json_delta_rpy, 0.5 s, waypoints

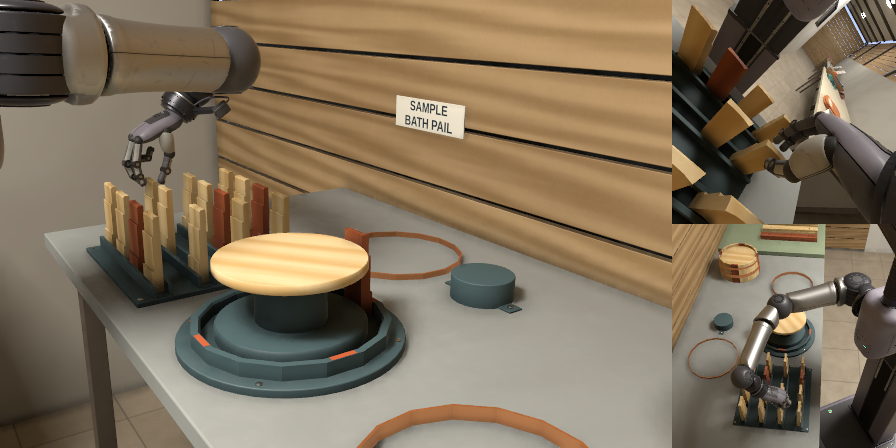R 453 41 115, -6 4 -100, -88 48 7, 20, tips 13 23 104, 20 56 106, 5 55 105, -8 34 55. Base. Camera -395 -772 380, 84 46 -29, 48 -88 0

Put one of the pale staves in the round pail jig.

{"arm": {"position": {"x": -1.2, "y": -0.8, "z": -3.2}, "rotation": {"roll": 0.0, "pitch": -0.1, "yaw": -0.1}, "thumb": {"thumb_x": -0.1, "thumb_y": -0.2, "thumb_z": 0.0}, "index": {"index_x": 0.5, "index_y": 0.5, "index_z": 0.0}, "middle": {"middle_x": 0.0, "middle_y": 0.0, "middle_z": -0.1}, "ring": {"ring_x": 0.0, "ring_y": 0.1, "ring_z": -0.5}}, "base": {"forward": -0.2, "left": -0.1, "turn_left": 0.0}}
